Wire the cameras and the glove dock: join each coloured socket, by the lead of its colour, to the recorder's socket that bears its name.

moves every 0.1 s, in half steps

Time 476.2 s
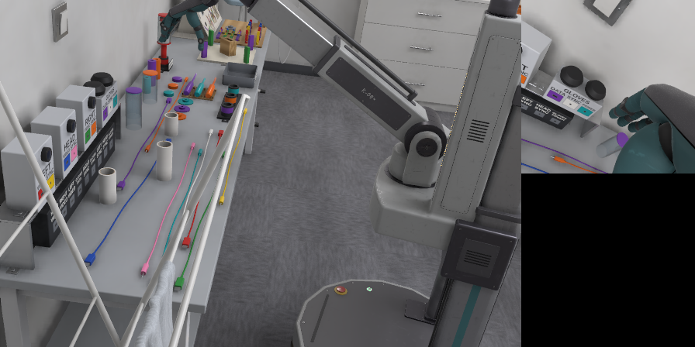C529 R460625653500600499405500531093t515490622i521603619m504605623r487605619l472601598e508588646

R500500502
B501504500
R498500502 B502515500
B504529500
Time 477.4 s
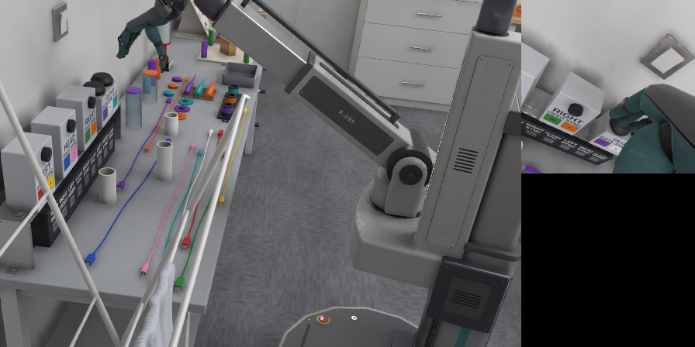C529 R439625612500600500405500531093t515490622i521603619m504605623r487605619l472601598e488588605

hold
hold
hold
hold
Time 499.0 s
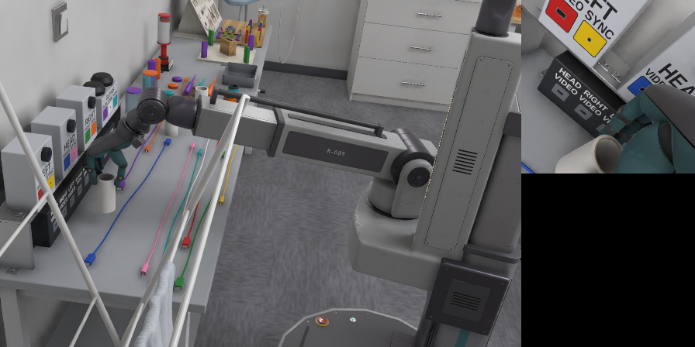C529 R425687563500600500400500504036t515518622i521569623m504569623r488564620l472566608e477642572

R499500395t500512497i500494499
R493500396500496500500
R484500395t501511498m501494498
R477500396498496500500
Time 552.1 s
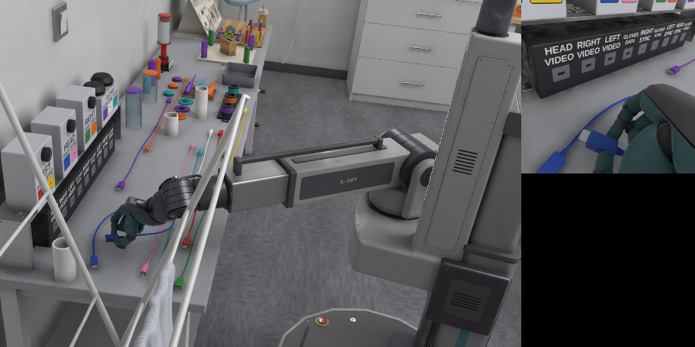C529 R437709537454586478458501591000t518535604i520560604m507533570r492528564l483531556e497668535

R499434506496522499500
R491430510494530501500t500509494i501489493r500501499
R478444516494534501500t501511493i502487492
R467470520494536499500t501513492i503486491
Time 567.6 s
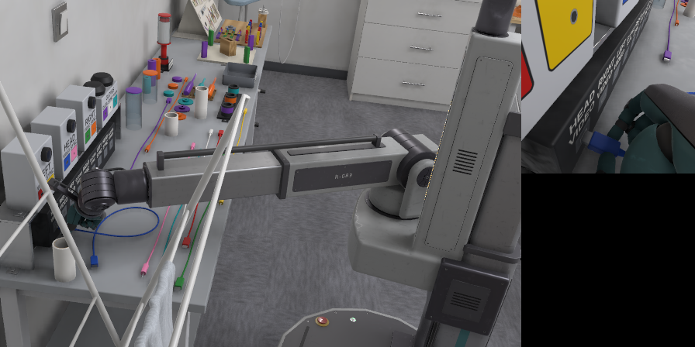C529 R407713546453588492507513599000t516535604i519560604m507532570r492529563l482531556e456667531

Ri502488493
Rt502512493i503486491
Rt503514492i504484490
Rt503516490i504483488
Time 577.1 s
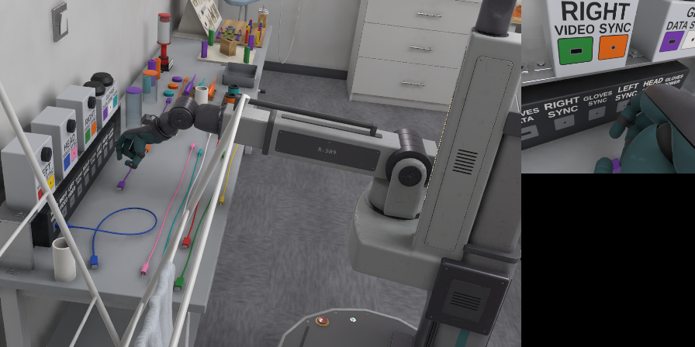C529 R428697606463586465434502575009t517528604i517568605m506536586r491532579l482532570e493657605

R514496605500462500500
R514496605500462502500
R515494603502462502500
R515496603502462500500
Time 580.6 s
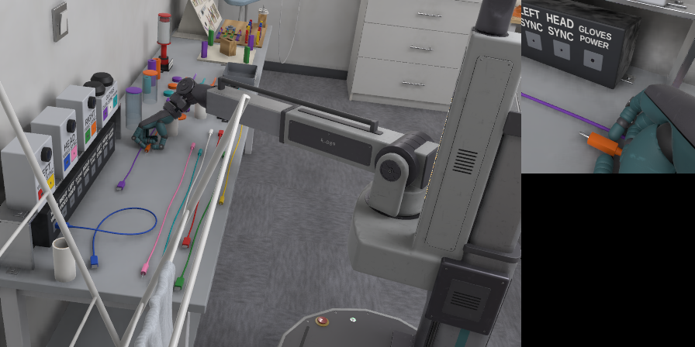C529 R435720672500587450400500499004t518531604i518564604m506537586r491531578l482532570e483677685

hold
Ri499502501l500501501
Rt500501501i500500501
Rt499504500i500496500
hold
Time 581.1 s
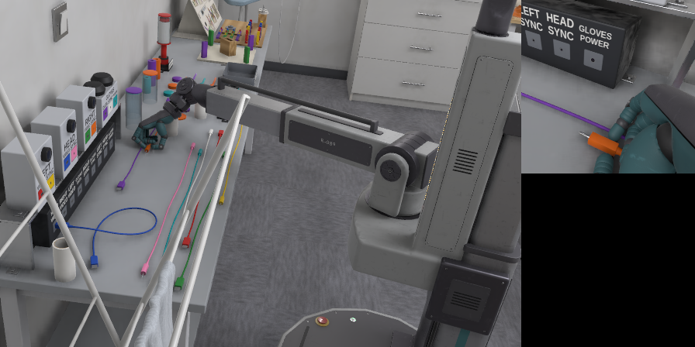C529 R435720672500587451400500500002t518533604i518562604m506537586r491531578l482532570e483677685

Rt499504500i500496500
Ri501496500
Ri501496499
Rt500502499i501496498l501500500
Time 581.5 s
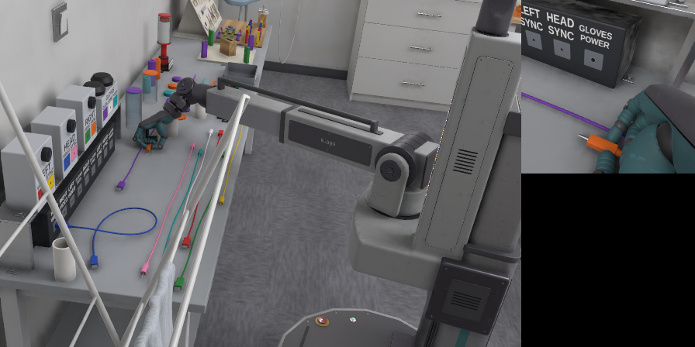C529 R435720672501587451400500499000t518535604i519559604m506537586r491531578l482532570e483677685

Rt501510495i502489493m500498497r500499496l501499497
Rt502518489i504483487m500498496l502499496
Rt502520488i504481486m500498496r500499496
Rm500498496r500499496l502500496
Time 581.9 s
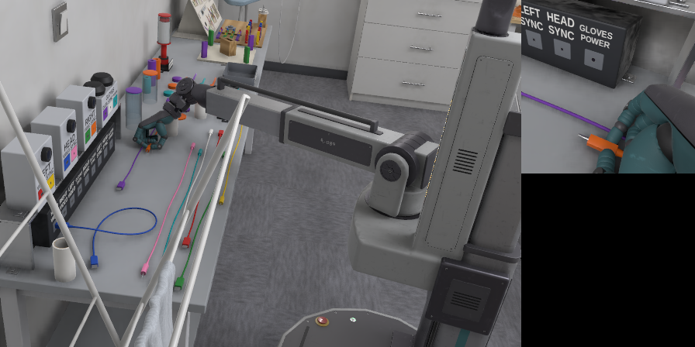C529 R435720672501587451400500499000t518536603i519556602m507534583r491530575l483531566e483677685

Rt502520488m500498496r500499496l501499496
Rm500499496r500499496l501499496
Rt502520487m500499496r500499496l501499496
Rm500499496r500499496l501500496
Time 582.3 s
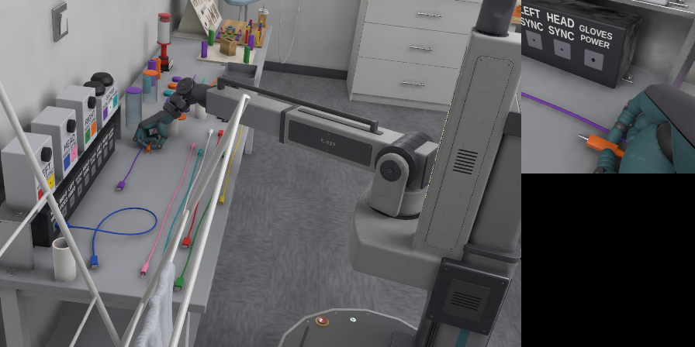C529 R435720672501587450400500499000t518537604i519556603m507533578r492529571l483530561e483677685

R500504500m500499496r500499496
R500494498m500499496r500499496l500500498
R501484492m500499496r500500496l500500498
R502486475t503518487i504483487m500500496r500500496
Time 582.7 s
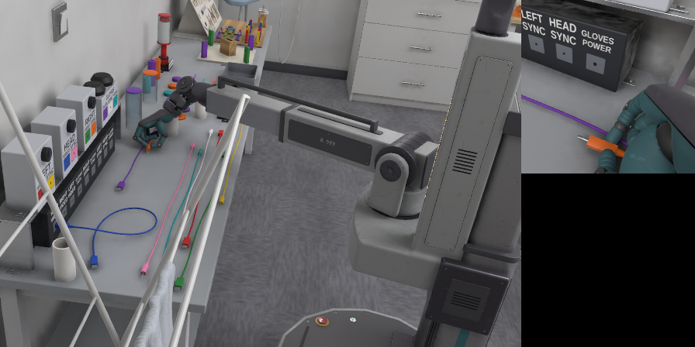C529 R435718671501587450400501499000t517537604i519557603m507532573r492528567l483530558e483675684

R504496465t503514491i503487491m500500497r500500496l500501498
R504508473t502509494i502491494m500500497r500500496
R502516488m500500498
Rr500501498
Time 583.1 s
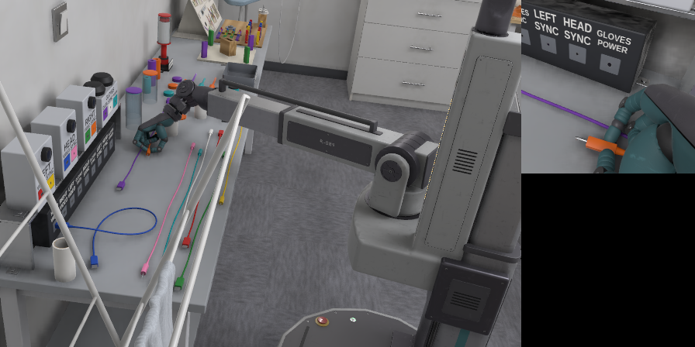C529 R436720665501587450400501499000t518537604i522557603m507532570r492528564l483531555e484676679

R500506500m500501500l501500501
R500502500
Rt501511494i499489494
Rt501509495i499490494r500500499
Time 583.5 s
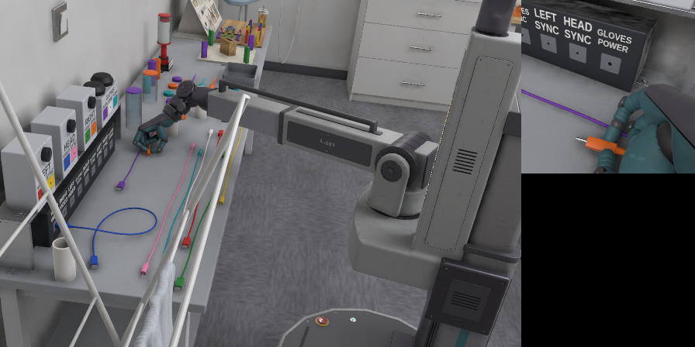C529 R436720665501587450400501499000t517537604i521557603m507533570r492529564l483531556e484677679

Rt500503498i499497498
Rt501500500i501500500r500500499l499500500
Rt500499500i501501500r500500499l499500500
Rt500498500i501500500r499500500l500500499
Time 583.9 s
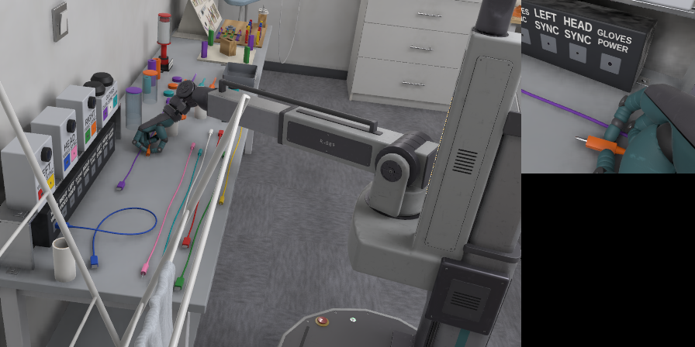C529 R436720665501587450400501499000t518536604i522559604m507533570r492529563l482531556e484677679

Rt500498500i501500500r499500500l501500500
Rt500496501i500503500m500500502r500500502l501500502
R500502500t500492500i499507501m500500506r500500504l500500502
Rt499492501i497508501m500501511r500501509l500500508
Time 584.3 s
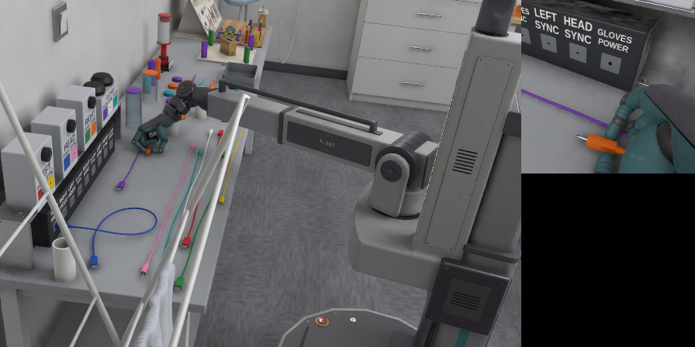C529 R436720665501587450400501499000t518533604i522562604m507533572r492529565l483531557e484677679

Rt500493500i497504500m500502511l500500510
Ri498500500m500503509r499503510l500501507
Rt500499500i498499500m499503507r499503508l500502509
Rt500504499i499496499m499502504r500502504l500501505
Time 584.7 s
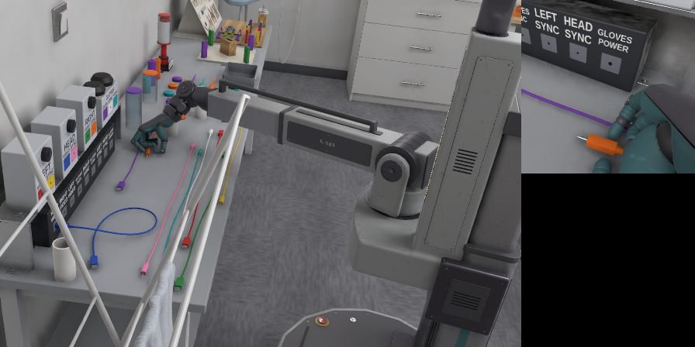C529 R436720665501587450400500499009t518527604i519565604m506536585r491531578l482532568e484677679

Rt500511497i500491496m500499498r500499497l500500501
Rt501517493i502485492m500498496l501499496
Rt500499501i500503502m500501502r500499500l500500502
Ri498508504m500501503r500501502l500501502
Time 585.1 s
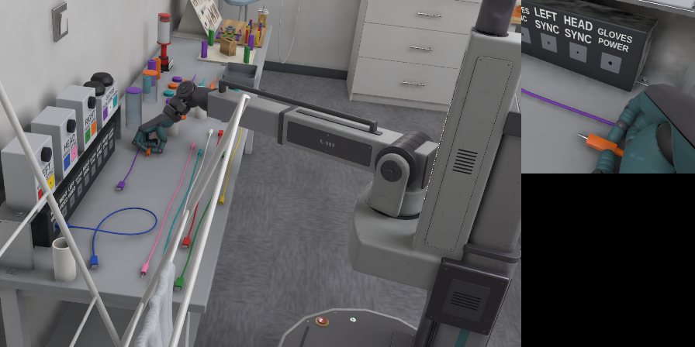C529 R436720665501587450400500499000t518534602i519560603m506535585r491530577l482531568e484677679

Rt499493503i498510505r500501503l500501502
R500494500t499497501i499505502m500501501l500501502
R498484502i499504502
R498476511500498500500r500500499
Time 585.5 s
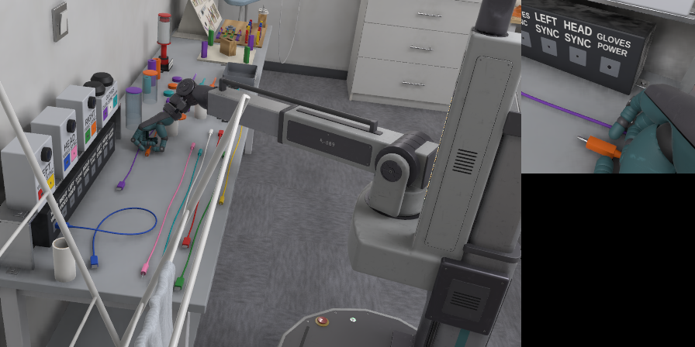C529 R436718666501587450400501499007t517530604i518567606m506537587r491531579l482532570e484675679

R494474527500492500500i500499500r500500499
R492476540498488500500i500499499
R493484542498488500500
R495490533500492500500i500499499
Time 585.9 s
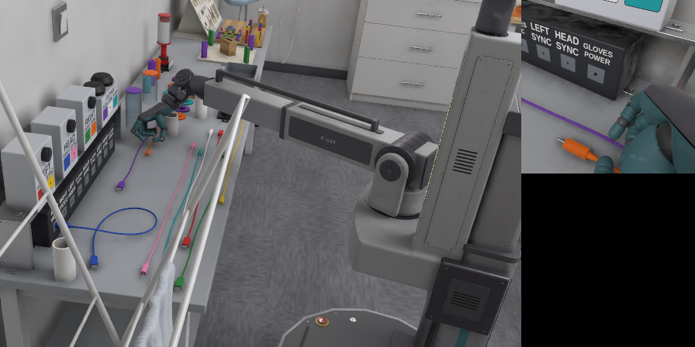C529 R435713673504587450400500492007t517530604i518566605m506537587r491531579l482532570e481671687

R497496517
hold
hold
R503506483500502500500
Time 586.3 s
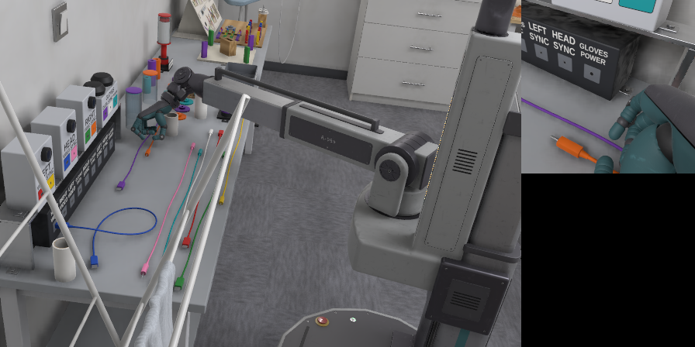C529 R435713674505587450400500491007t517530604i518566605m506537587r491531579l482532570e480671690

R505512469500504500500
R506516461500504502500
R506518463498504502500
R504518475
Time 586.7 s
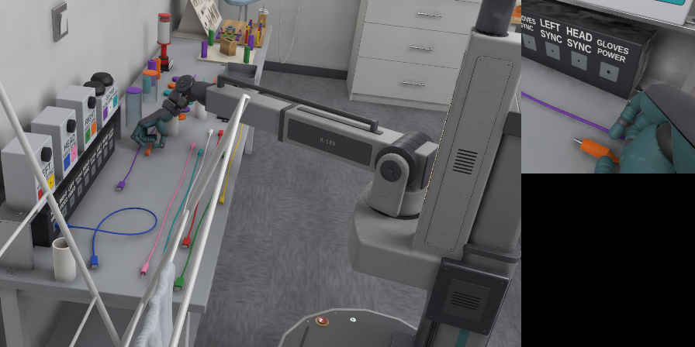C529 R436716667503587450400499494007t517530604i518566605m506537587r491531579l482532570e482674682

R502518488500502500500
R501520494
R499520496
R500512498
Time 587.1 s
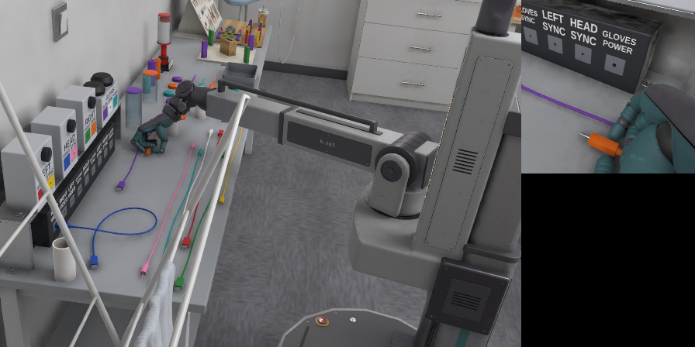C529 R436720665502587450400499495006t517530603i518565604m506537587r491531579l482532570e483677680

hold
Rt500500501i500500501
hold
Rt500501501i500499501
Rt500504500i500496500
Rt500505500
Ri500496500
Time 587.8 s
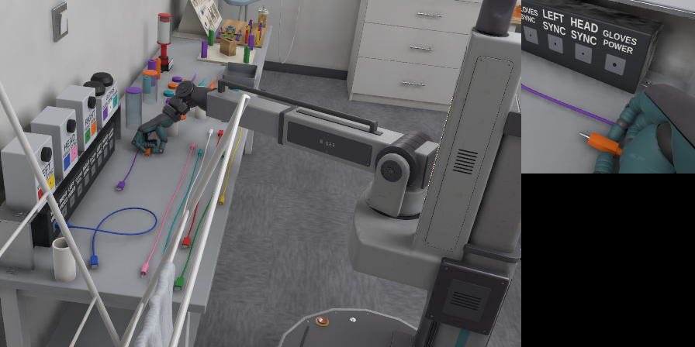C529 R436720665502587450400499495002t518533603i518562604m506537587r491532579l482532570e483677680

Ri500496500
Ri500496500
Rt499502501i500500501
Rt500505497i502493496m500499498r500499497l500500499
